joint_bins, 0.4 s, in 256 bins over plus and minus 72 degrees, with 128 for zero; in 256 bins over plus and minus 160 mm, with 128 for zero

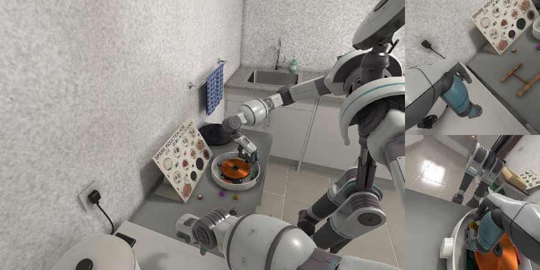R joints 57 43 -71 103 93 -93 -104, 453 -140 829, 1 1 -100, -93 36 0, 15, tips 24 33 133, 26 83 135, 9 54 92. L joints 28 94 -44 115 71 -27 14, 522 501 955, 1 0 -100, -95 31 -1, 50, tips 21 -10 153, 21 -106 155, 8 -54 93. Torso joints 550. Base. Camera 301 879 1702, 33 -76 -56, -93 -37 -4

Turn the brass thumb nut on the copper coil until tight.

127 128 129 128 128 129 130 20 128 127 128 129 122 128 128 128 128 128 128 128 128 128 128 128 106 128 128 128 128 128 128 128 128 128 128 128 128 128
